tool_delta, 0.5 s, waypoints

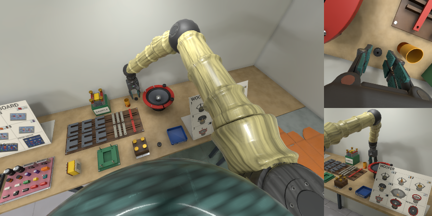R -209 786 744, 0 100 1, -93 0 -36, 40. Base. Head -19 52. Camera 846, 0 79 62, 100 0 0

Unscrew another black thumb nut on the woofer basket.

R504476392500500508500 B500500500
